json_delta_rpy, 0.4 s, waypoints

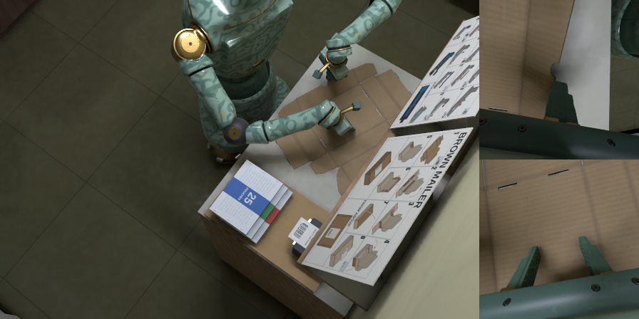R 559 74 18, 7 51 -86, 99 -14 0, 59. L 398 134 49, -6 1 -100, -99 15 6, 0. Base. Camera 1003 -632 1725, -31 18 -93, 61 79 -5

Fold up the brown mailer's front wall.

{"right": {"position": {"x": -0.9, "y": 1.6, "z": -11.5}, "rotation": {"roll": -0.9, "pitch": 0.0, "yaw": 0.3}, "grip": 0.55}, "left": {"position": {"x": 52.4, "y": -7.4, "z": 12.6}, "rotation": {"roll": -0.2, "pitch": -1.2, "yaw": 0.2}}, "base": {"forward": 0.1, "left": 0.2, "turn_left": 0.0}}
